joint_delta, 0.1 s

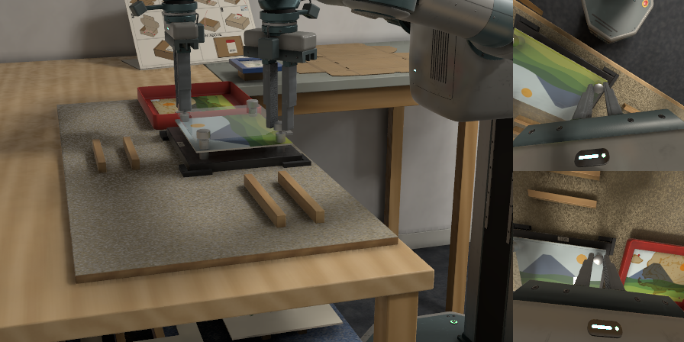R joints 108 25 -102 93 -74 85 66, 628 -95 87, 0 0 -100, 0 -100 0, 24. L joints 108 32 -97 121 104 -85 -54, 484 109 86, 0 1 -100, -63 78 0, 24. Torso joints 580. Base. Camera 881 1460 452, -24 -92 -31, -97 26 -1

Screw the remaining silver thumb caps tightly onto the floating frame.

R520495466501519475870494 L474501530503488478136494 B500500500
